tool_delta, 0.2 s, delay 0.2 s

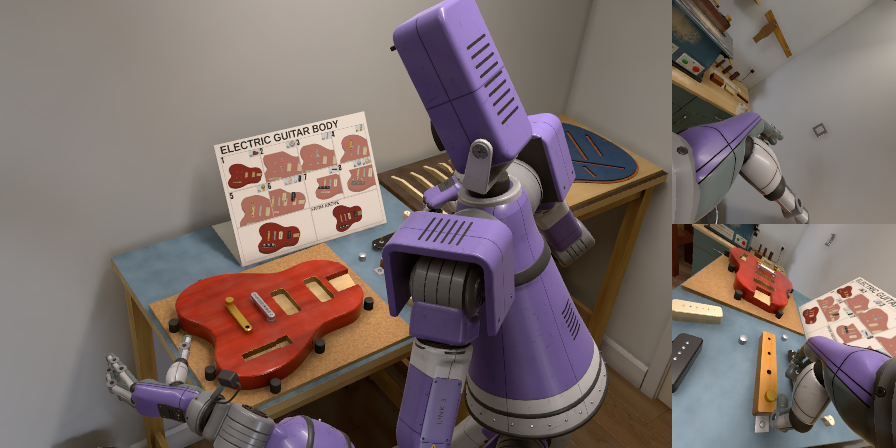R 307 1111 1559, 0 100 0, -99 0 -16, 16, tips 17 25 106, 17 69 107, 7 43 74, -10 41 66. L -248 872 859, -32 0 95, 94 -12 31, 96, tips 15 12 123, 21 -106 124, 4 -106 125, -13 -107 122. Base. Camera 1181, 3 58 81, 100 -5 0

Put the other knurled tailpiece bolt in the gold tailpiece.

R500500507500499500499i500500500m500500500r500500500 L500500500 B500500500
